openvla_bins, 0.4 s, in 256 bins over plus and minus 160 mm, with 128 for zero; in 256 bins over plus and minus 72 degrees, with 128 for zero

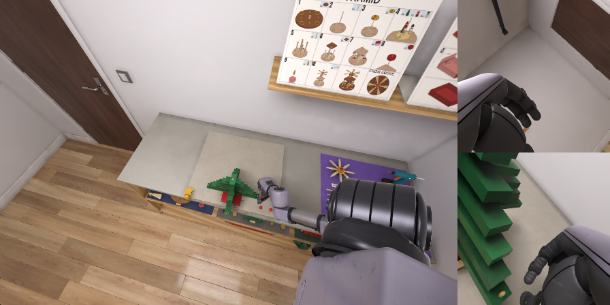R 179 206 985, -1 54 84, -20 -83 52, 2, tips 16 34 122, 21 58 123, 5 44 72, -11 40 64, -27 37 58. L -422 436 375, -64 16 76, 57 76 32, 42, tips 15 -18 124, 23 -76 125, 5 -75 125, -13 -76 122, -34 -76 109. Base. Head -60 58. Camera 1045, 0 -54 -84

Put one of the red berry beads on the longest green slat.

137 143 138 128 134 137 42 128 128 128 128 128 128 128 128 128 128 128 128 128 128 129 128 128 128 128 128 128 112 128 128 128 128 128 128 128 128 128 128 128 128 128 128 128 128 128 128 128 128
